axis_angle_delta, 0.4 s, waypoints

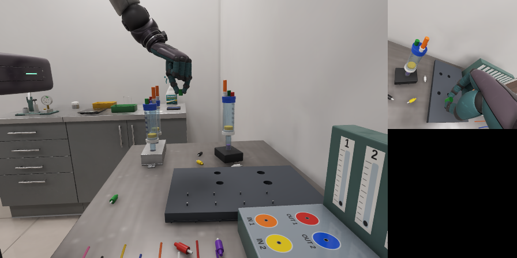R 430 312 251, 6 -1 -100, 98 -19 6, 0, tips 15 36 124, 16 57 125, 7 45 63, -10 43 56, -22 42 51. Base. Camera 594 -337 290, -19 95 -23, 98 19 -3

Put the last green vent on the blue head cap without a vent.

position: -12.7 11.3 4.4; rotation: -0.03 0.03 1.00 9.9; gripper: 0.0; thumb: 0.2 1.5 -0.5; index: 0.3 -1.4 -0.5; middle: 0.0 0.0 0.0; ring: 0.0 0.0 0.0; little: 0.0 0.0 0.0
